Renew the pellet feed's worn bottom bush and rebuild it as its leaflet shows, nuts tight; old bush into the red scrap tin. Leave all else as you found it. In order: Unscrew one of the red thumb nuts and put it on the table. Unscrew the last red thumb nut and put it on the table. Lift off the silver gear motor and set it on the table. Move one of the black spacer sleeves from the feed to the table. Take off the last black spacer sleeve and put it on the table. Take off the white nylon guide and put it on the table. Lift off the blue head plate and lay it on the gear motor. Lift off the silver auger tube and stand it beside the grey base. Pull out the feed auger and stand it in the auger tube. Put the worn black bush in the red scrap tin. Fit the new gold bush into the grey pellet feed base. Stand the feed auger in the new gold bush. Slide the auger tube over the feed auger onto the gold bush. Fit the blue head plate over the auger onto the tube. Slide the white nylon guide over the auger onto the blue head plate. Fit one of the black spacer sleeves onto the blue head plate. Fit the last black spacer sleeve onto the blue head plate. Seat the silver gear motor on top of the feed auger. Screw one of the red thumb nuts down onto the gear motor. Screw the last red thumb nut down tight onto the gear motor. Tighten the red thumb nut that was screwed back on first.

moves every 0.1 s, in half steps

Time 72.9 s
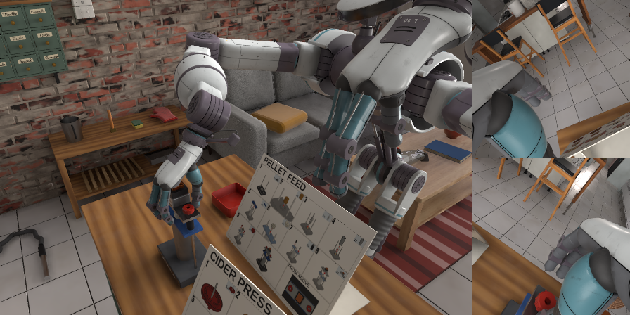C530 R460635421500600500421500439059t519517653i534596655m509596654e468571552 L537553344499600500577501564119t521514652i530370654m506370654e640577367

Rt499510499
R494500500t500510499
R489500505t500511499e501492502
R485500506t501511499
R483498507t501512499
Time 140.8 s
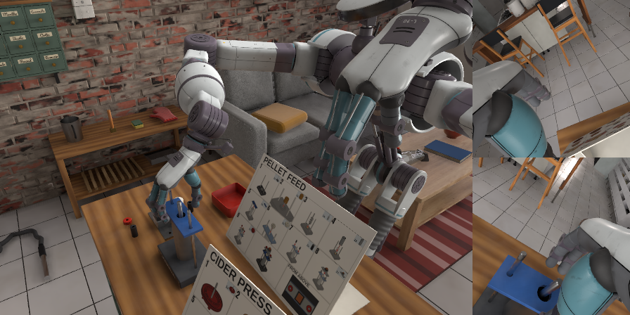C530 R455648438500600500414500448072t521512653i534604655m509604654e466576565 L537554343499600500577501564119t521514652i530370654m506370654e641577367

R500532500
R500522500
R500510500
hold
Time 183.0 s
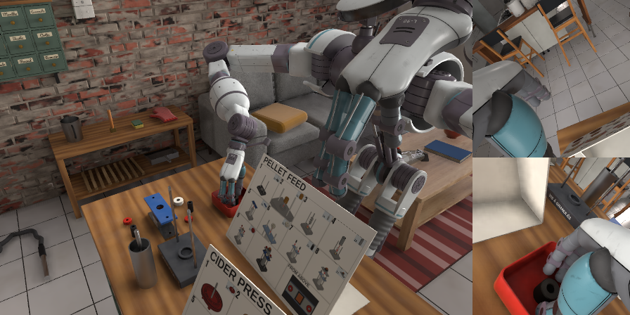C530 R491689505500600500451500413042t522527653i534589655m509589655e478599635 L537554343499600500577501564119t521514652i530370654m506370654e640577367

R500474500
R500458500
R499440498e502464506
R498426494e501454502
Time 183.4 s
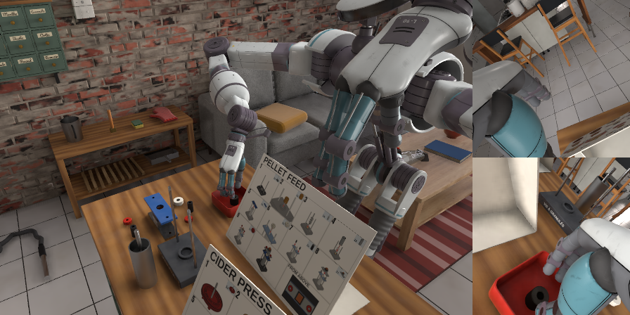C530 R491679505500600499451499413041t522527653i534589655m509589655e479594636 L536553343499600500577501564119t521514652i530370654m506370654e640577367

R494412487e499452496
R492402479e496448487
R494396472e493444481
R499392467e491440475
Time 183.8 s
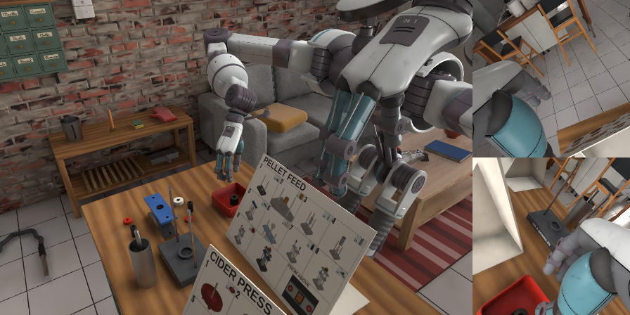C530 R490658500500600499451499413041t522527653i534589655m509589655e478583635 L537554343499600500577501564119t521514652i530370654m506370654e640577367

R508394462502500499500
R514394461
R524400458
R533404455e487436447
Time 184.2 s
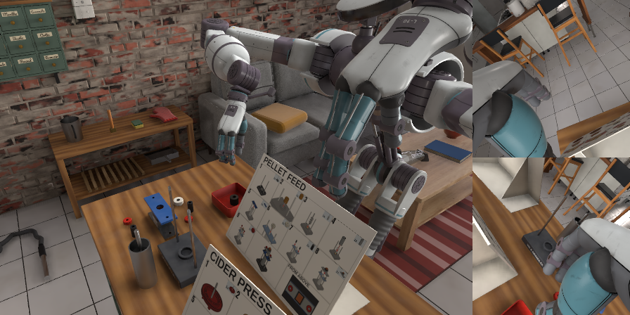C530 R494636492500600500451500413041t522527653i534589655m509589655e476572627 L537554343499600500577501564119t521514652i530370654m506370654e640577367

R545410452e489432439 Le500498500
R557418453e489436432
R570430453e491438424
R580436451 L500498500500500500500e494500500
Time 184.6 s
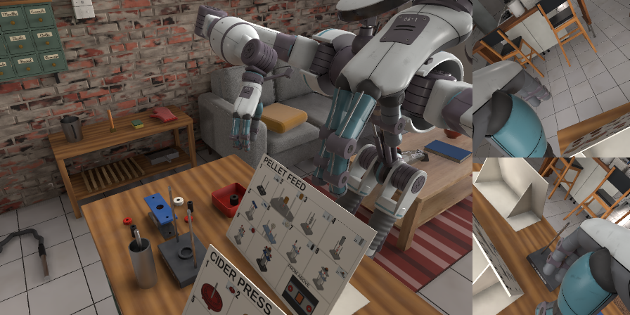C530 R506620482500600500451500413041t522527653i534589655m509589655e474558613 L537553343499600500577501564119t521514652i530370654m506370654e641576367

R591454454
R595468455
R600482456e501448394
R604496456e505456382
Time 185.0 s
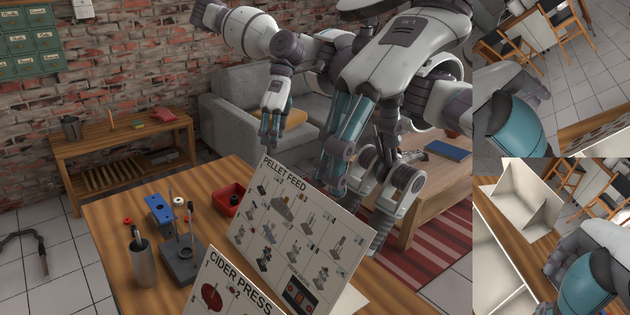C530 R526614472500600500451500413041t522527653i534589655m509589655e473546593 L536554343499600500577500564119t521514652i530370654m506370654e640577367

R604510456e507462378
R600524457e512472372
R596538459e513484370
R593550460499500498500e519498366
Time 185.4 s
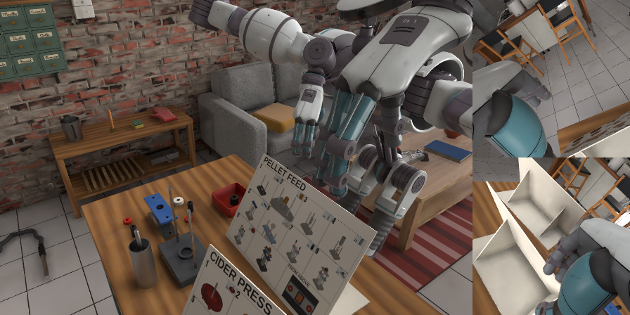C530 R547620463499600500451500413041t522527653i534589655m509589655e476540566 L537554343499600500577500564119t521514652i530370654m506370654e640577367

R586560457e522508365
R577568456e525524366
R571576455e527534372
R562584454e527546380
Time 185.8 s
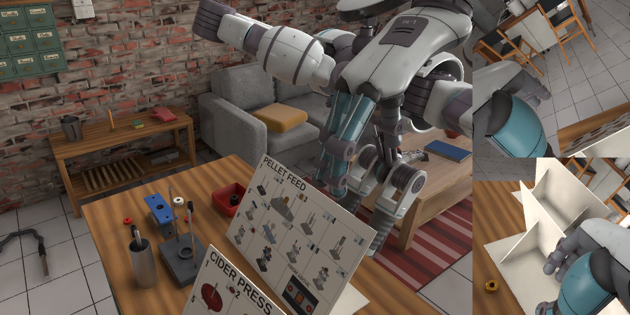C530 R563635454500600501450501413041t522527653i534589655m509589655e481544537 L537554343500600500577500564119t521514652i530370654m506370654e640577367

R552586450e528552391
R544588450498500499500e527558403
R535590449
R525584447e514592432
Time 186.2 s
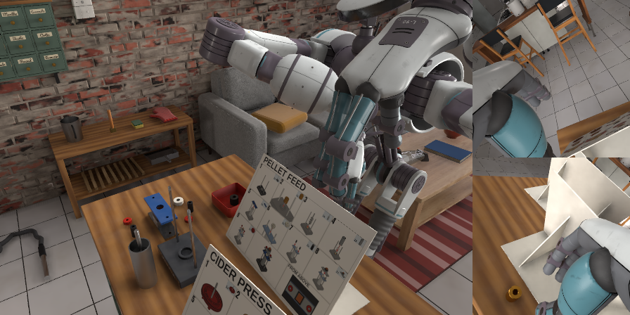C530 R571653443500600501450500413041t522527653i534589655m509589655e487556516 L537554343499600500577501564119t521514652i530370654m506370654e640577367

R518574453e499620452
R512560461e492622471
R505542472e494598485
R503528481e493570496
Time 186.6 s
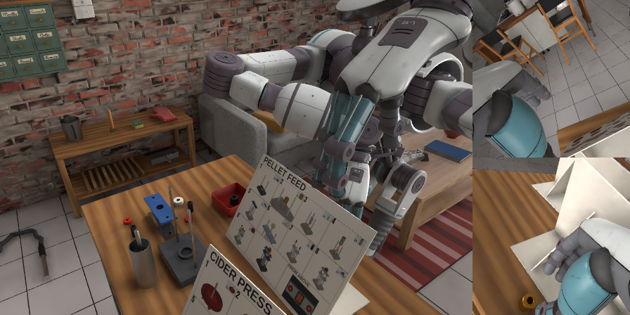C530 R574665436500600501451501413041t522527653i534589655m509589655e487578508 L536554343500600500577500564119t521514652i530370654m506370654e640577367

R501516487e496542499
hold
hold
hold
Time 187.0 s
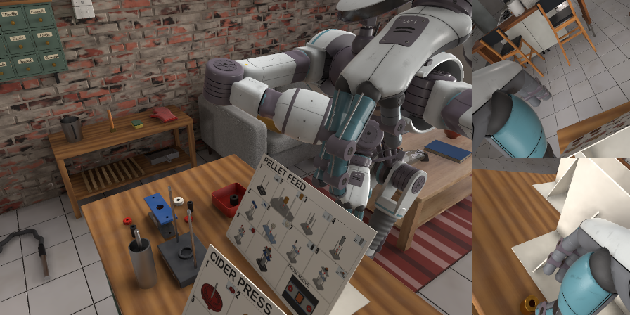C530 R574666435500600500451500413041t522527653i534589655m509589655e487584508 L537554343499600500577501564119t521514652i530370654m506370654e640577367

hold
Re502488499
R502502499e507460494
Re517438487
Re519432486
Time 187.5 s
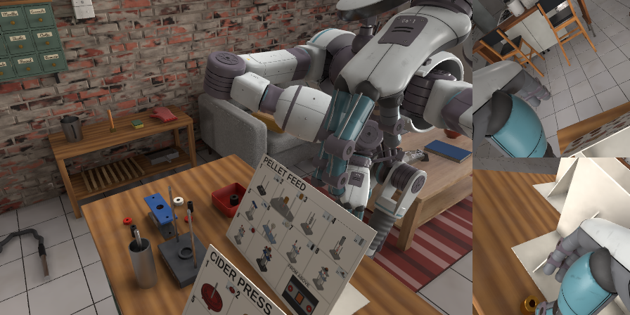C530 R574667435500600500451500413041t522527653i534589655m509589655e489577507 L536554344499600500577500564119t521514652i530370654m506370654e640577367

Re518434491
Re517444493
hold
R501502502
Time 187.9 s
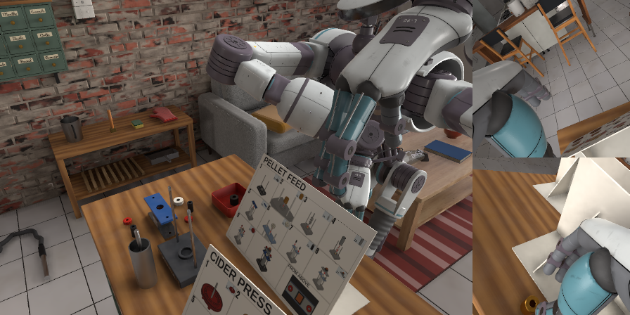C530 R574666435499600500451500413041t522527653i534589655m509589655e493566505 L537554343499600500577501564119t521514652i530370654m506370654e640577367

hold
hold
hold
hold
R498506501t500497500i500503500m500503500
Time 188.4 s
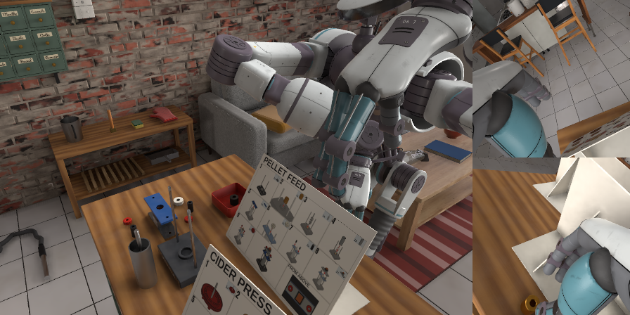C530 R574666435500600500450500413041t522527653i534589655m509589655e492566505 L537554343499600500577501564119t521514652i530370654m506370654e640577367

R498514499500504500500e493532498
R493526498500508500500m500503500e485566500
R491538496500512500500e484594500
R488548495500514500500e485610504
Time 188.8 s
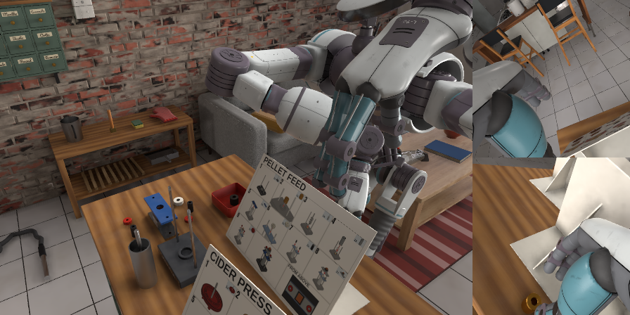C530 R573671434500600500446500416047t522524653i534592655m509592655e490578505 L537554343499600500577501564119t521514652i530370654m506370654e640577367

R491556496500516500500e488628508
R491550498500514500500e491620513
R493540498500510500500e496598516
R498532499e499570513
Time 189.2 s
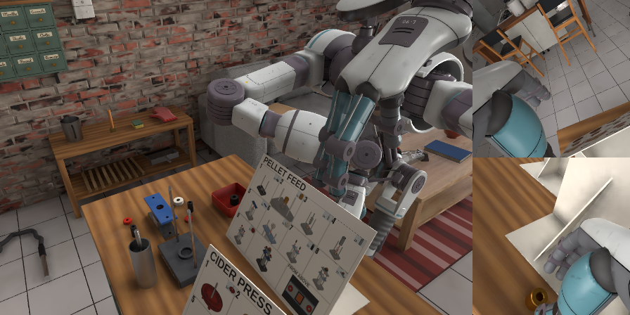C530 R571682434500600501439501421047t522524653i534592655m509592655e488602508 L536554343499600500577501564119t521514652i530370654m506370654e640577367

R500530500e501556510
R500530500e501550510
R500528500e501548512
R498522501498500501500e503540512 L500498500
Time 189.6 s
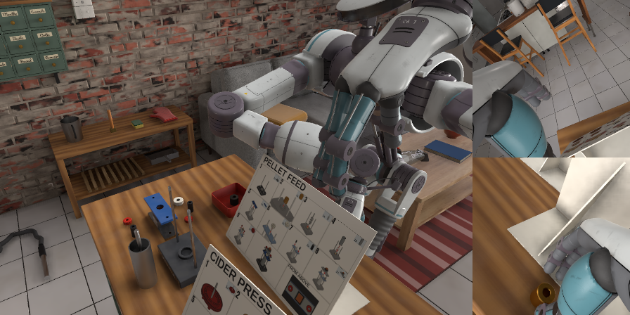C530 R571688434500600501438501421047t522524653i534592655m509592655e488613510 L537554343499600500577501564119t521514652i530370654m506370654e640577367

R500518500e501538512
R500510500e502526508
hold
hold
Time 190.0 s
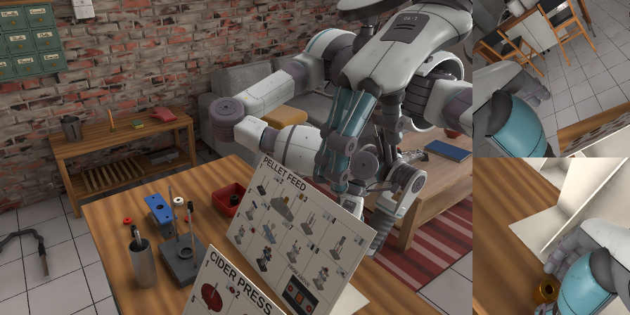C530 R571690434500600500438500421047t522524653i534592655m509592655e489618512 L537553344499600500577501564119t521514652i530370654m506370654e640577367

hold
hold
hold
hold
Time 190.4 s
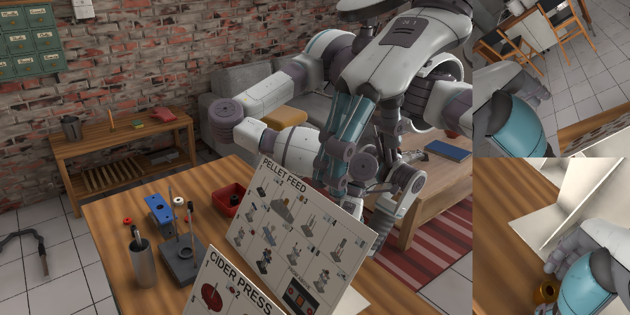C530 R571690434500600500438500421047t522524653i534592655m509592655e488618511 L536554343499600500577500564119t521514652i530370654m506370654e640577367

hold
R501502502500492500500e496514514
R501504502500484500500e491514519
R501506504500480500500
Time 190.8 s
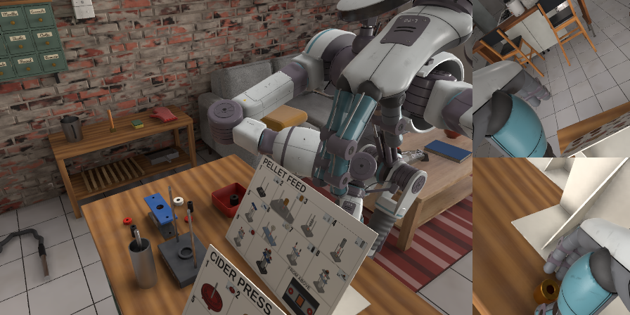C530 R571691434500600500443500418047t522524653i534592655m509592655e488620513 L537554343499600500577501564119t521514652i530370654m506370654e640577367

R501506502500480500500
R500504500500488500500
R500502500
hold
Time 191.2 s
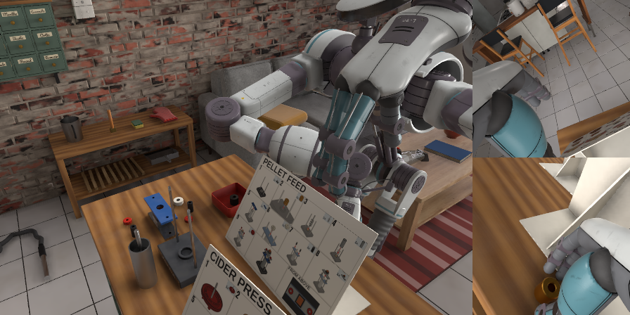C530 R571691434500600500451500413047t522524653i534592655m509592655e486618515 L537553344499600500577501564119t521514652i530370654m506370654e640577367

hold
Rt500503500i500496500m500498500
Rt500506500i500493500m500495500
Ri500493500m500495500
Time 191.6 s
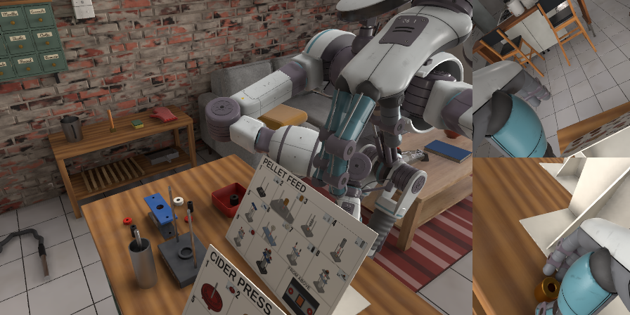C530 R571691434500600500451500413039t522528653i534587655m509589655e486618515 L537554343499600500577501564119t521514652i530370654m506370654e640577367

Rt500505500i500493500m500495500
Rt500504500i500493500m500495500
Rt500504500i500493499m500495500
Rt500504500i500493499m500495500
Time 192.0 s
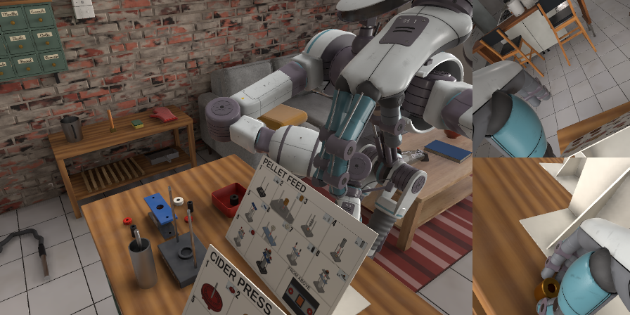C530 R571691434500600500450500413028t522533653i534579655m509583655e486618515 L537554343499600500577501564119t521514652i530370654m506370654e640577367

Rt500504500i500498500m500495500
Rt499500500m500495500
Rm500495500
Rt500503499i500497499m500499499
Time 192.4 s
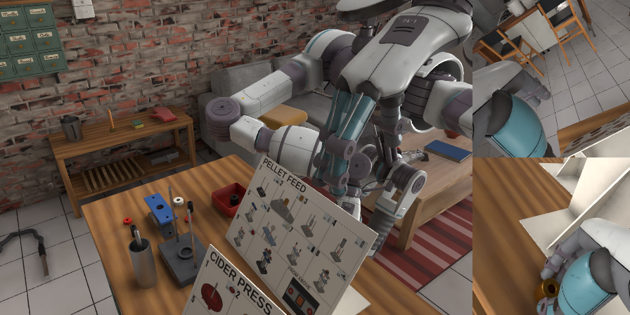C530 R571691434500600500450500413025t521532654i534579655m509578655e486618515 L537554343499600500577501564119t521514652i530370654m506370654e640577367

Rt501509498i499495498m500498498
Rt501513497i499493498m500497498
hold
R500498500m500496499
R501490502
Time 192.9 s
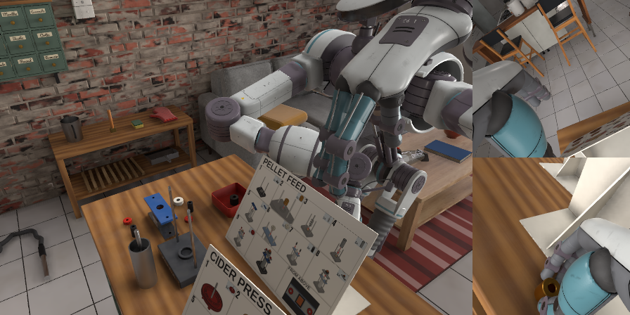C530 R571691434500600500450500413023t521535653i534578655m509578654e486618515 L537554343499600500577501564119t521514652i530370654m506370654e640577367

R501480504
R505464509
R506446515t501512497
R504424522t501513497i499493498m499495498
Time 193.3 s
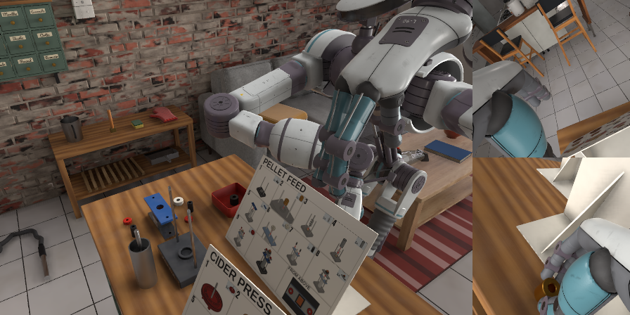C530 R572683437500600500450500413023t521535653i534578655m509578654e485615515 L537554343499600500577501564119t521514652i530370654m506370654e640577367

R500410529t502514497i499492498m499494498
R495402535500502500500t502515497
R492398538500504500500e485450514
R485394537
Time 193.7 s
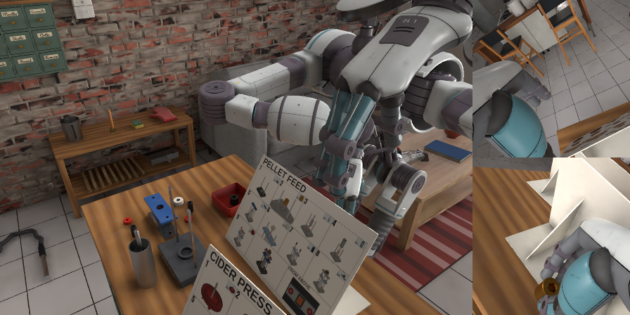C530 R571662444500600499449499414022t522536653i535578655m508578654e482604517 L537553343499600500577501564119t521514652i530370654m506370654e640577367

R479396537502504501500
R472396535502506501500
R467398532502506499500e479412537
R458400526502508499500e480392547
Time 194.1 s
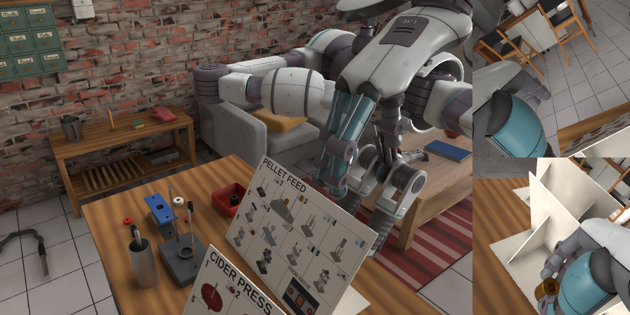C530 R566641451500600500446500416022t522536653i535578655m508578654e477590524 L537554343499600500577501564119t521514652i530370654m506370654e640577367

R450402522502508501500e478402556
R440404517501508502500
R430412511500510500500
R418422504502512499500
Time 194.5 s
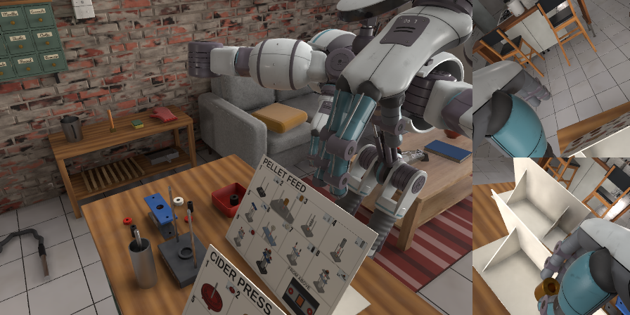C530 R553621454500600500440500420022t522536653i535578655m508578654e473574537 L537554343499600500577501564119t521514652i530370654m506370654e640577367

R410434498502514499500
R402448492501514502500
R395464490501514502500
R391486489500516500500
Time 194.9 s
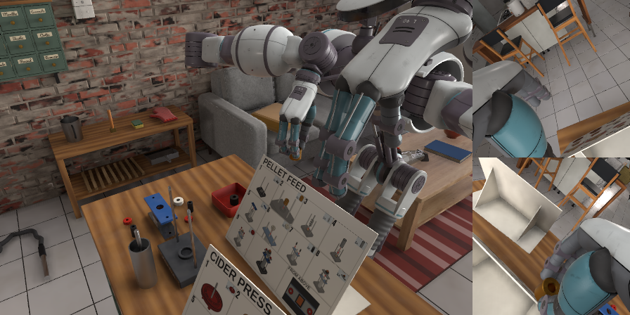C530 R532612452500600500433500426022t522536653i535578655m508578654e469570551 L537554343499600500577501564119t521514652i530370654m506370654e640577367

R391504489500516500500
R393524490501516502500
R396538494501516502500
R403552494498514501500t501514496i498491497
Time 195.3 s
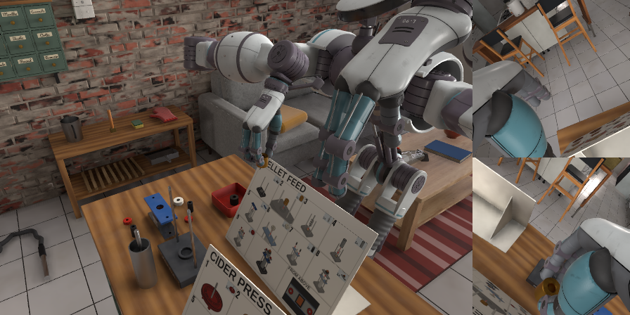C530 R510617451501600501425501434022t522536653i535578655m508578654e466575562 L536554343499600500577501564119t521514652i530370654m506370654e640577367

R409562494498512501500
R413568495499510502500
R417574494499510502500
R423578490498508501500
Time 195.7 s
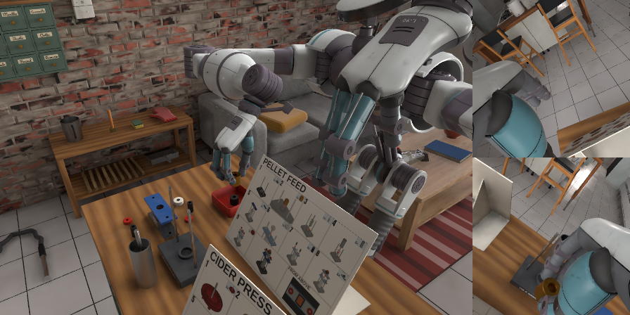C530 R492632450500600500420501440022t521535653i534577655m508578654e464584570 L537554343499600500577501564119t521514652i530370654m506370654e640577367

R426582487498508501500
R427584485501508502500
R429584483501506502500
R430584480498504501500
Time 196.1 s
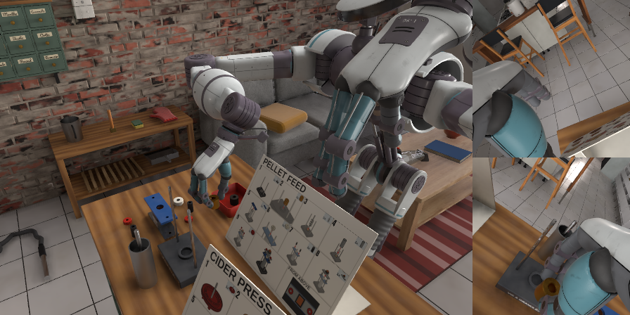C530 R476649446500600501417501444022t521535653i534577655m508578654e464594572 L537554343499600500577501564119t521514652i530370654m506370654e640577367

R431586478498504501500
R435586475498504501500
R439582474499504502500
R447572475499504502500
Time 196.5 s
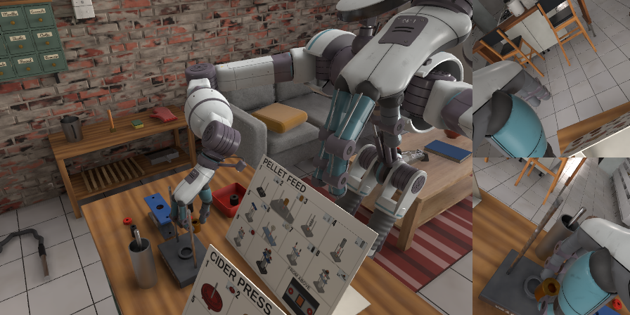C530 R462666442500600501416501446022t521535653i534577655m508578654e465603570 L536554343499600500577501564119t521514652i530370654m506370654e640577367

R458560474
R469546479
R477536484
R487528491
